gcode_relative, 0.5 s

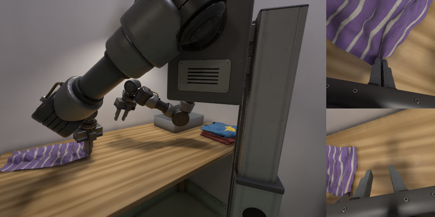R 542 -186 140, 43 0 -90, -43 -88 -21, 36. L 554 42 42, 19 -10 -98, -36 -93 3, 2. Base. Camera -5 560 391, 35 -92 -21, -93 -36 2

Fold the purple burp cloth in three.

T2 G91 G1 X-65.9 Y-4.2 Z-0.5 A-0.4 B0.2 C1.4 S0.0
